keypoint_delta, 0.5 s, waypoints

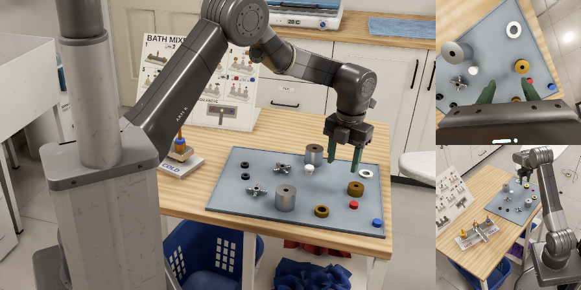R 321 641 995, -1 100 0, 75 1 -67, 56. Base. Camera 737, 0 51 86, 100 0 0

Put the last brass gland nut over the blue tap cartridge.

R542533483496501494505501504 B500500500
